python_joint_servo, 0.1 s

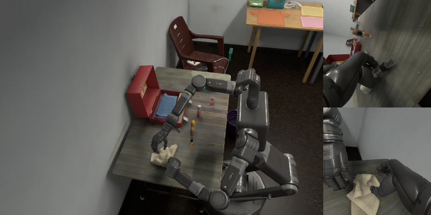R joints 103 1 -116 72 89 -21 36, 549 179 834, -5 25 -97, 68 72 15, 42, tips 15 18 124, 21 76 125, 4 76 125, -13 76 122, -27 78 110. L joints 38 59 -40 99 -79 64 79, 463 250 749, 43 -16 -89, 35 94 0, 27, tips 9 -26 124, 20 -67 125, 4 -70 126, -12 -68 121, -27 -64 109. Torso joints 215. Base. Camera 248 1167 2257, 19 -68 -71, -97 -23 -4
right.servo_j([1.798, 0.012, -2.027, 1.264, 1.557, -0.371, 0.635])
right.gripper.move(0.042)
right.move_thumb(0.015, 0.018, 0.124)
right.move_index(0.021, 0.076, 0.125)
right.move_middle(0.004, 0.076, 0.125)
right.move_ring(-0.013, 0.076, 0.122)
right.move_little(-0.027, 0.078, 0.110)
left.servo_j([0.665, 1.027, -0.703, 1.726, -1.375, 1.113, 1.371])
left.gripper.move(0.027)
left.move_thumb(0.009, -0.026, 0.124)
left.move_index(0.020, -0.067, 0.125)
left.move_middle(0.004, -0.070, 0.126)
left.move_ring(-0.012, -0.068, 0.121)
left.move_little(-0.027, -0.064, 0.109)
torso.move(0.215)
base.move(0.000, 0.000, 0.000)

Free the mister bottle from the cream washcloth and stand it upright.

right.servo_j([1.850, 0.037, -2.009, 1.357, 1.404, -0.454, 0.874])
right.gripper.move(0.043)
right.move_middle(0.004, 0.075, 0.125)
left.servo_j([0.667, 1.026, -0.704, 1.725, -1.376, 1.115, 1.374])
left.gripper.move(0.012)
left.move_thumb(0.014, -0.067, 0.105)
left.move_index(0.020, -0.043, 0.116)
left.move_middle(0.004, -0.055, 0.121)
left.move_ring(-0.012, -0.063, 0.121)
left.move_little(-0.027, -0.065, 0.109)
